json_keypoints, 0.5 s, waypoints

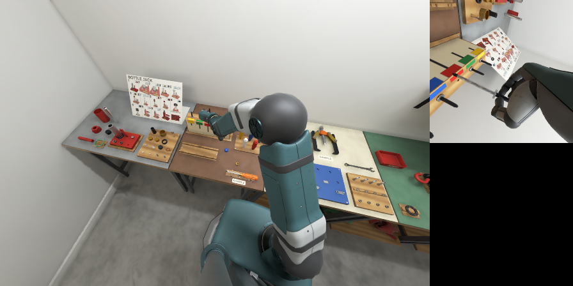R 523 470 266, 89 12 -44, -14 99 -2, 0, tips 18 35 107, 19 55 108, 6 43 71. Base. Head 25 58. Camera 3 202 859, 49 22 -84, 42 -91 0
{"arm": {"points": [416.8, 455.5, 319.2, 524.9, 459.7, 266.2, 522.0, 479.5, 265.8], "thumb": [17.6, 34.8, 106.5], "index": [18.7, 54.8, 108.2], "middle": [6.3, 43.3, 70.6]}, "base": [0.0, 0.0, 0.000], "head": [0.428, 1.005]}

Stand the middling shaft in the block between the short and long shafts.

{"arm": {"points": [466.0, 489.6, 341.5, 578.8, 495.3, 299.7, 576.3, 515.2, 300.4], "thumb": [17.6, 36.1, 106.1], "index": [18.8, 53.0, 106.7], "middle": [6.2, 43.4, 70.9]}, "head": [0.425, 1.003]}
